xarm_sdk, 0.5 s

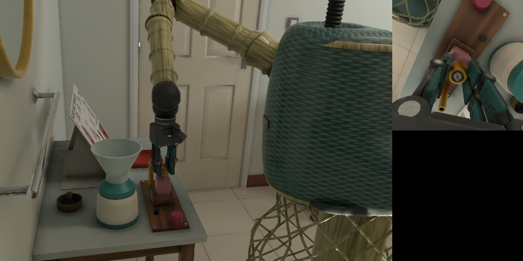R 493 -56 132, 0 0 -100, 92 40 0, 30. Camera 527 1056 678, -11 -93 -35, -99 9 6
arm.set_servo_cartesian([492.5, -55.8, 132.2, -180.0, -0.1, 113.6])
arm.set_gripper_position(227)

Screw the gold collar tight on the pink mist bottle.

arm.set_servo_cartesian([491.9, -56.6, 130.7, -180.0, 0.6, 55.5])
arm.set_gripper_position(127)
